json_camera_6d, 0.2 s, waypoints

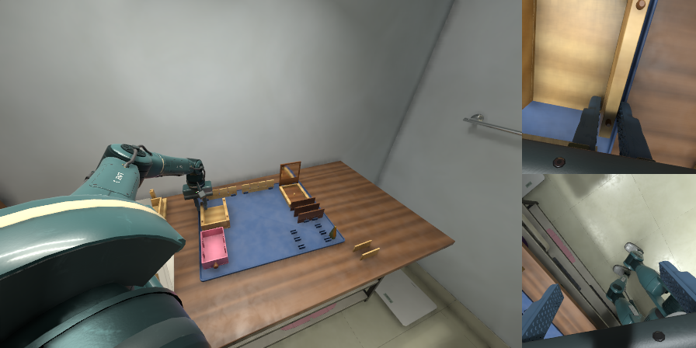R 432 172 108, 0 83 55, 0 55 -83, 110. L -258 146 826, 0 83 56, -96 15 -23, 20. Base. Head 40 34. Camera 623, 0 -83 -56
{"right": {"position": [0.432, 0.172, 0.108], "rotation": [1.000, -0.003, 0.002, 0.003, 0.551, -0.834], "gripper": 0.110}, "left": {"position": [-0.258, 0.146, 0.826], "rotation": [0.279, 0.535, -0.797, -0.960, 0.153, -0.233], "gripper": 0.020}, "base": [0.000, 0.000, 0.000], "head": [0.699, 0.593]}

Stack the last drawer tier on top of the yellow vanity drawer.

{"right": {"position": [0.432, 0.172, 0.108], "rotation": [1.000, -0.004, 0.004, 0.006, 0.552, -0.834], "gripper": 0.110}, "left": {"position": [-0.258, 0.145, 0.826], "rotation": [0.272, 0.537, -0.799, -0.962, 0.149, -0.228], "gripper": 0.000}, "base": [0.000, 0.000, 0.000], "head": [0.699, 0.594]}
